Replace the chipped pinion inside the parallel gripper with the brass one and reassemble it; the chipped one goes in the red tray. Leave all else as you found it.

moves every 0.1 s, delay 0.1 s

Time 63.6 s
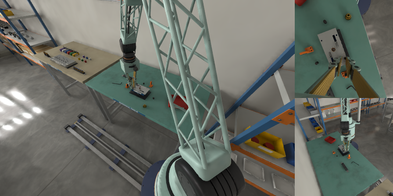C548 R467653420499600500414499448017e501477353 E479548

R493501486
R482501503
R481501517
R492502519
R504501512
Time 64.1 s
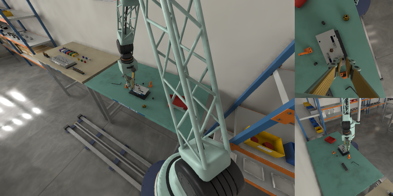C548 R464653421501600500414501448015e498478353 E479548

R516501496
R519500482
R510501480
R496501489
R484502505
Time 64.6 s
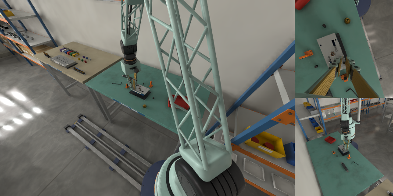C548 R468653416499600500415499448015e501475351 E479548

R481500519
R490500520
R503500511
R516500494
R519500481
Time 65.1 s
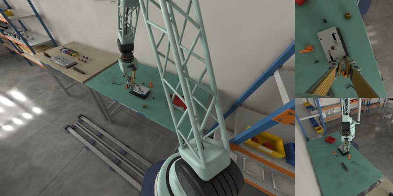C548 R465653422501600499415500448016e498478354 E479548

R510500480
R496500490
R484500506
R481500518
R490501519
